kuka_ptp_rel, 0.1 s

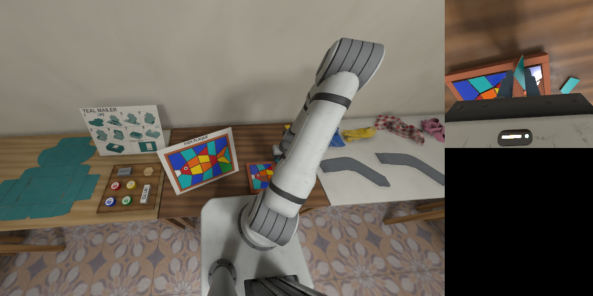R joints 32 41 129 2 10 -26, 397 -209 68, 1 0 -100, -13 -99 0, 20. Torso joints 601. Base. Camera -5 145 820, 56 -4 -83, -8 -100 0

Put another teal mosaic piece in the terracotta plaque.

PTP_REL {A1 2.61, A2 0.25, A3 1.12, A4 2.70, A5 -1.25, A6 -6.92}
GRIP(16.0)
